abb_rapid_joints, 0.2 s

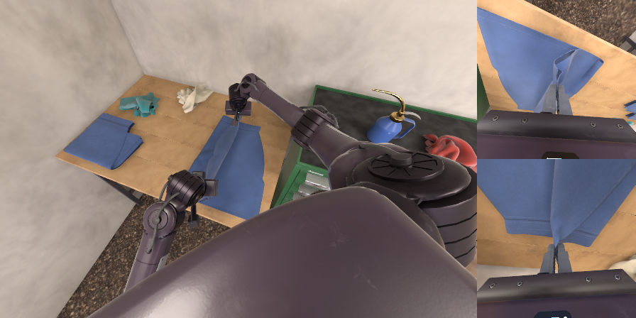R joints 49 31 -38 46 -49 -50 97, 674 -384 862, 32 -22 -92, 57 82 0, 5. L joints 3 5 -45 113 -19 -86 31, 394 -76 935, 35 -24 -90, 57 82 0, 3. Torso joints 813. Base. Head -32 57. Camera 115 -38 1510, 46 -28 -84, -52 -85 0
T_ROB_R: MoveAbsJ [48.9,30.8,-38.1,45.8,-49.0,-49.6,96.9], vmax, fine, tool0;
T_ROB_R: g_MoveTo 4.6;
T_ROB_L: MoveAbsJ [3.3,5.4,-44.7,113.2,-19.5,-86.4,31.2], vmax, fine, tool0;
T_ROB_L: g_MoveTo 2.6;
Set_torso [812.9];
Set_base [0.0,0.0,0.0];
Set_head [-31.6,57.3];

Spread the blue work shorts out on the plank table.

T_ROB_R: MoveAbsJ [48.6,31.0,-37.6,46.0,-49.2,-49.5,97.4], vmax, fine, tool0;
T_ROB_R: g_MoveTo 3.4;
T_ROB_L: MoveAbsJ [3.9,5.7,-45.7,113.0,-19.4,-86.6,31.6], vmax, fine, tool0;
T_ROB_L: g_MoveTo 0.0;
Set_base [0.1,0.1,0.0];
